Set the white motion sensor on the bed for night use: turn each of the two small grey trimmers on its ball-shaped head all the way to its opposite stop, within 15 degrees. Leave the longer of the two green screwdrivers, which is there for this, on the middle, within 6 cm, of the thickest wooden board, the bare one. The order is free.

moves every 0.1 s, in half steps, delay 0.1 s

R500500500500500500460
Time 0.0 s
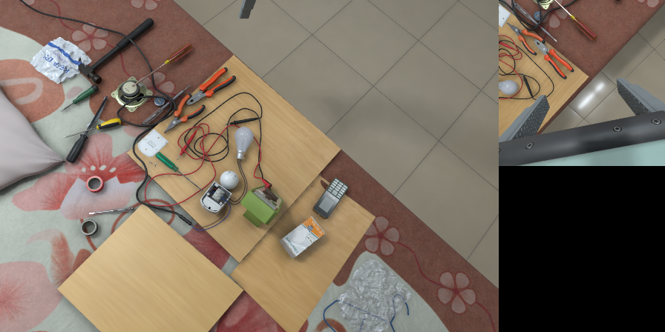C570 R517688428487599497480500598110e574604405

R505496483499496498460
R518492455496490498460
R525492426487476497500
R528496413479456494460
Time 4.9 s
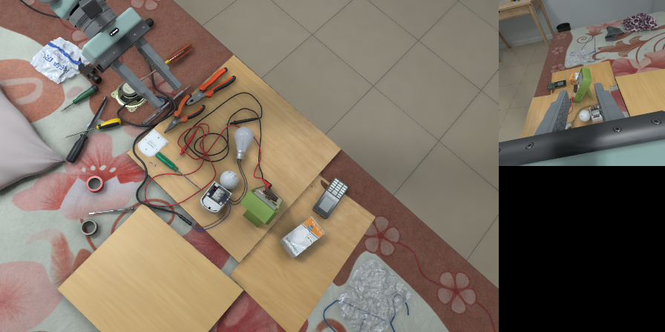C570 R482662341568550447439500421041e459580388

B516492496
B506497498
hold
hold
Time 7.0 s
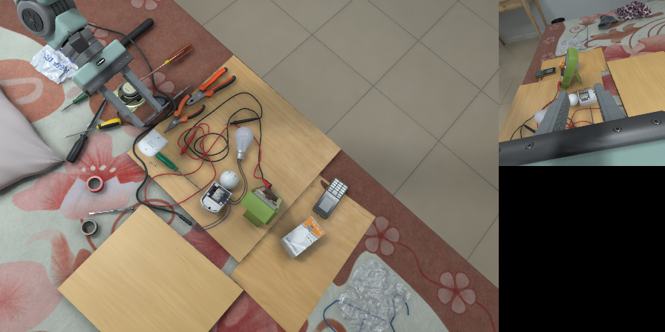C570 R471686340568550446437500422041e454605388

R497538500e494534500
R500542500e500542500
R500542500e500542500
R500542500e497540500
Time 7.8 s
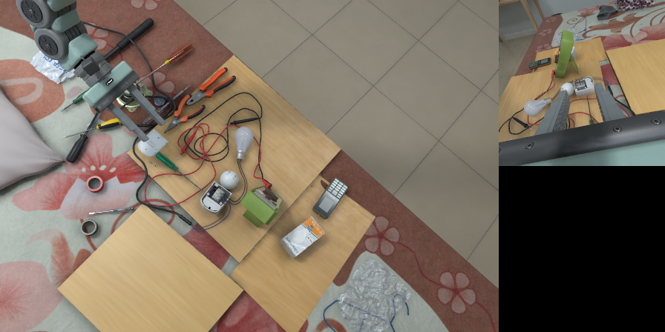C570 R471703340567550446437500422041e453622388

R500540500e497538500
R499540501e497538500
R500544500e503544500
R501542499e497538500
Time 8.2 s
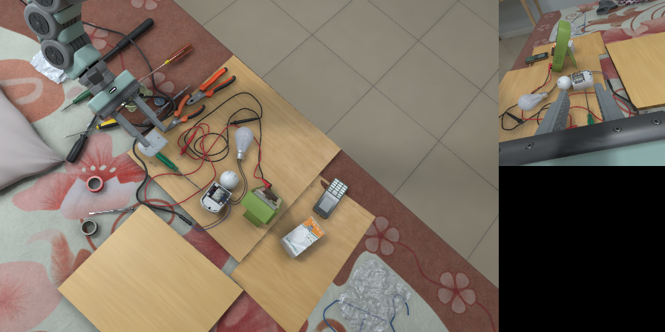C570 R470711341567550446437500422041e453630388

R500542500e497538500
R497542500e500544500
R503544500e503546500
R501542501e497540500
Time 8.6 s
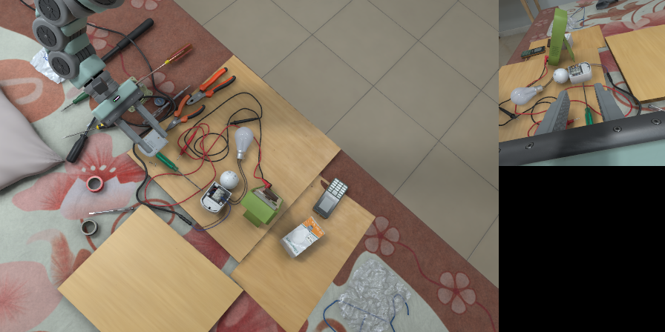C570 R471721340568550446437500422041e454640388

R497542500e497540500
R499542499e497540500
R503540500e493534499
R500532500e484520499
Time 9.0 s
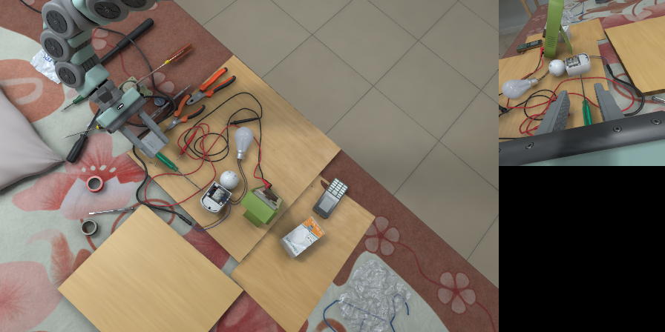C570 R471730340567550446437500422041e453648388

R499522499e484512499
R499512501e492506500
Re497504500
hold
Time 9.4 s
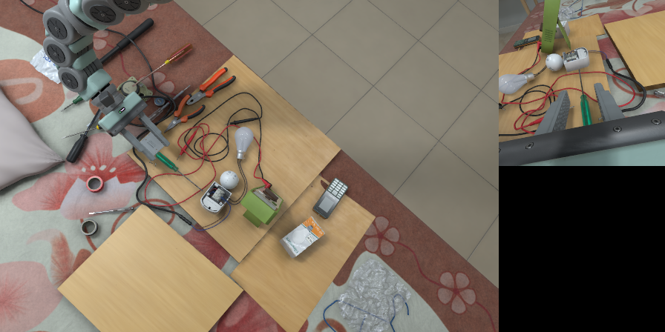C570 R470734341567550446437500422041e451651388

hold
hold
R501504499
R511512494
R520522488
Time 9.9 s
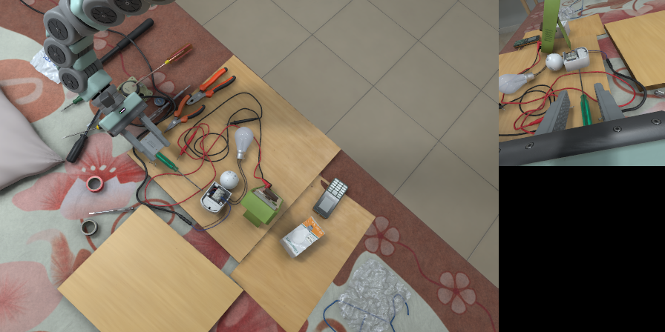C570 R471734340567550446437500422041e451652388

R521534487
R515536490
R510526496
hold
